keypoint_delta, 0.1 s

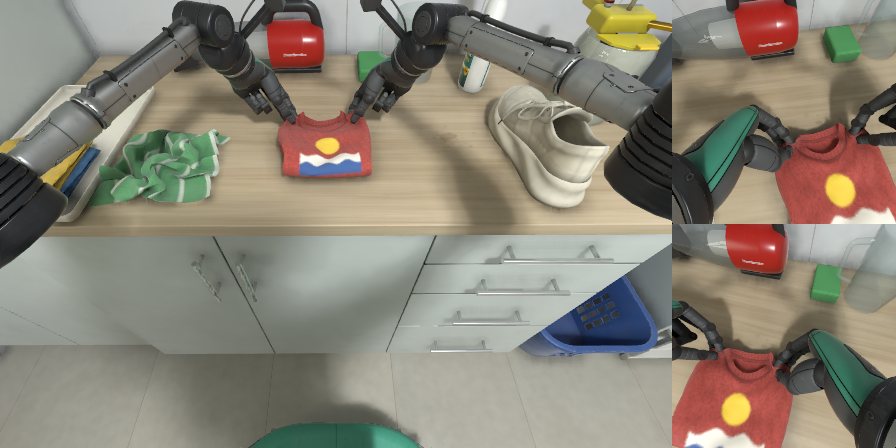R 38 375 550, -52 82 -25, 4 32 95, 0, tips 16 42 123, 23 55 125, 7 56 124, -10 43 56, -22 42 51. L -90 375 548, 51 84 -18, 20 -32 -93, 0, tips 16 -41 122, 23 -55 124, 6 -54 123, -10 -43 56, -22 -41 51. Base. Head 0 46. Camera 1294, 0 80 61, 100 0 0

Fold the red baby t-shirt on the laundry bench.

R500505503500498496500498495t501514494i498493497m499493497r500500500l500500500 L500504503499500495499500495t501487495i499507497m500506497r500500500l500500500
